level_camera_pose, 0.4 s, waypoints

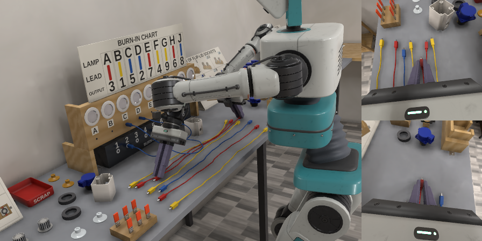R 227 593 1586, 34 82 46, 81 0 -59, 11. L -144 593 1076, -34 81 -47, -81 0 59, 11. Base. Camera 1393, -4 35 94, 99 11 0
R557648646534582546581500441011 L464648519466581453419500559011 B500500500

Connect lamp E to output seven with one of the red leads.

R540634623506583555598505482000 L465630536451585479449492586000
